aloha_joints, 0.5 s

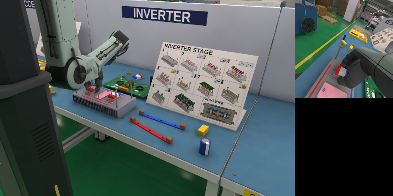R joints -12 -8 108 39 -101 -67, 329 188 72, -22 -1 -98, -1 100 0, 33, tips 19 28 149, 31 80 150, 8 80 150, -13 52 67. Torso joints 763. Base. Camera -330 -562 517, 74 49 -46, 55 -83 0
[-0.207, -0.133, 1.882, 0.684, -1.763, -1.171, 0.28, 0.019, 0.028, 0.149, 0.031, 0.080, 0.150, 0.008, 0.080, 0.150, -0.013, 0.052, 0.067, 0.763, 0.000, 0.000, 0.000]

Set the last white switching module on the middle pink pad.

[-0.215, -0.090, 2.012, 0.708, -1.878, -1.055, 0.47, 0.019, 0.020, 0.149, 0.031, 0.093, 0.150, 0.008, 0.093, 0.150, -0.013, 0.049, 0.076, 0.763, 0.000, 0.000, 0.000]
